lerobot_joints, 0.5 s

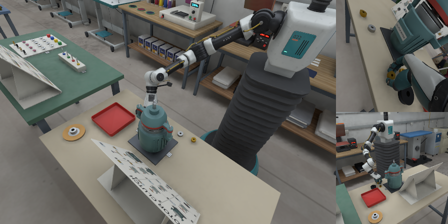R joints 8 50 63 83 -58 -63, 401 -544 15, 1 0 -100, 87 50 0, 18, tips 16 30 124, 24 62 125, 6 64 125, -10 43 56, -22 41 51. Torso joints 374. Base. Camera 1012 -185 770, -64 -28 -71, -47 88 8
{"j1.pos": 8.3, "j2.pos": 49.8, "j3.pos": 63.5, "j4.pos": 83.0, "j5.pos": -58.3, "j6.pos": -62.6, "grip.pos": 19, "thumb_x.pos": 15.7, "thumb_y.pos": 29.9, "thumb_z.pos": 123.9, "index_x.pos": 24.1, "index_y.pos": 61.7, "index_z.pos": 125.2, "middle_x.pos": 5.9, "middle_y.pos": 64.2, "middle_z.pos": 124.9, "ring_x.pos": -10.0, "ring_y.pos": 43.0, "ring_z.pos": 55.7, "little_x.pos": -21.7, "little_y.pos": 41.2, "little_z.pos": 50.8, "t1.pos": 374.3, "forward.pos": 0.0, "left.pos": 0.0, "turn_left.pos": 0.0}

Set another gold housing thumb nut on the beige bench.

{"j1.pos": 7.9, "j2.pos": 50.3, "j3.pos": 64.2, "j4.pos": 83.3, "j5.pos": -58.4, "j6.pos": -62.1, "grip.pos": 26, "thumb_x.pos": 15.3, "thumb_y.pos": 25.1, "thumb_z.pos": 124.1, "index_x.pos": 24.6, "index_y.pos": 66.2, "index_z.pos": 125.4, "middle_x.pos": 5.8, "middle_y.pos": 68.8, "middle_z.pos": 125.3, "ring_x.pos": -10.2, "ring_y.pos": 43.3, "ring_z.pos": 55.5, "little_x.pos": -21.3, "little_y.pos": 41.2, "little_z.pos": 50.8, "t1.pos": 374.2, "forward.pos": -0.1, "left.pos": 0.2, "turn_left.pos": 0.0}
